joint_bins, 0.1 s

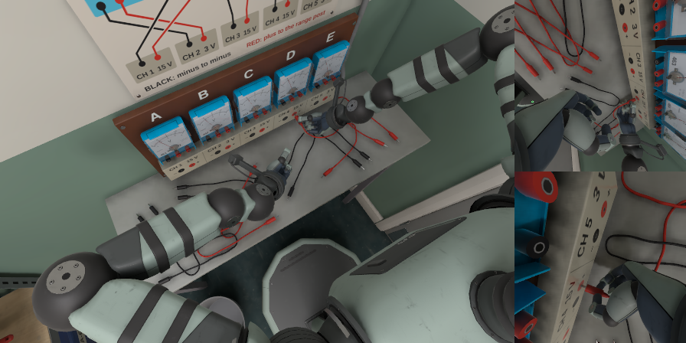R joints 104 35 30 106 1 15 89, 531 -122 54, 58 77 -27, 0 -33 -94, 1, tips 12 29 90, 15 47 92, 5 38 53, -9 36 47. L joints 94 46 65 135 21 29 93, 412 0 170, 48 -88 -6, -2 -8 100, 11, tips 14 -23 90, 15 -56 91, 5 -36 63, -9 -34 55. Torso joints 759. Base. Camera 195 201 762, 33 -18 -93, -49 -87 -1

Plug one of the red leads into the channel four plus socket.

126 130 129 124 123 121 127 0 128 128 128 128 128 128 128 128 128 128 128 128 128 128 128 128 128 128 128 35 128 128 128 128 128 128 128 128 128 128 128 128 128 128 128 128
